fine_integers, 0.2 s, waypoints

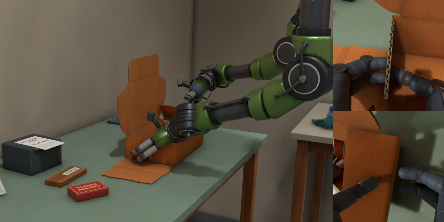R 508 -164 79, 28 64 -72, 25 -77 -59, 28, tips 0 -23 129, 12 22 130, -12 22 130. L 538 116 14, 77 8 -63, 8 -100 -4, 0, tips 0 7 128, 12 -8 132, -12 -8 129. Base. Camera -48 1309 455, 37 -90 -22, -92 -39 3
50792,-16436,7897,-24128,-1910,-4603,2846,0,-2343,12913,1152,2219,13032,-1151,2207,13034,53819,11566,1394,-27744,-809,-13205,0,0,688,12752,1152,-791,13158,-1151,-750,12925,0,0,0

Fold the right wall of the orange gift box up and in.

50626,-12437,7708,-23740,-1957,-4532,2895,0,-2381,12936,1151,2256,13022,-1152,2261,13033,53802,11574,1292,-27707,-820,-13347,0,0,-194,12208,1151,-91,12758,-1152,349,12125,-18,-5,4
